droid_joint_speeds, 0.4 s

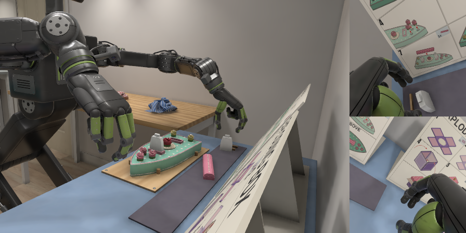R joints 91 66 -83 100 -115 71 -133, 546 -363 932, -1 0 -100, 98 -19 -1, 29, tips 15 25 124, 24 69 126, 7 69 125, -10 40 66, -21 39 59. L joints 87 23 -89 67 57 -67 59, 672 134 870, 0 -1 -100, -99 -15 1, 49, tips 15 -15 125, 23 -79 126, 7 -79 126, -10 -40 66, -21 -39 59. Torso joints 330. Base. Camera 809 -707 1104, -37 90 -24, 92 39 6

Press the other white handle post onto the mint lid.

[0.00, 0.00, 0.00, 0.00, 0.00, 0.00, 0.00, 0.70, 0.000, 0.000, 0.000, 0.000, 0.000, 0.000, 0.000, 0.000, 0.000, 0.000, 0.000, 0.000, 0.000, 0.000, 0.000, -0.17, -0.01, -0.02, -0.06, -0.09, 0.20, -0.09, 0.61, 0.000, -0.016, 0.000, 0.000, 0.015, 0.000, 0.000, 0.016, 0.000, 0.000, 0.000, 0.000, 0.000, 0.000, 0.000, 0.000, 0.000, 0.000, 0.000]
